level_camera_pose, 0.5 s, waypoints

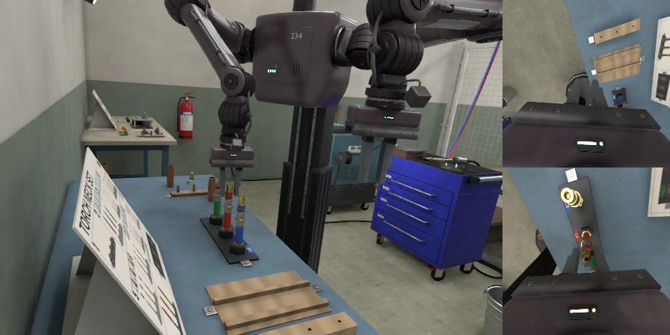R -37 294 857, 0 100 0, -97 0 -25, 27. L 227 148 570, 0 100 0, -100 0 -3, 20. Base. Camera 434, 2 25 97, 100 -8 0
R491574464500600500403500475027 L557537393500600500400500497020 B500500500

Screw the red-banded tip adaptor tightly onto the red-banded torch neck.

R491574464500600500483500402027
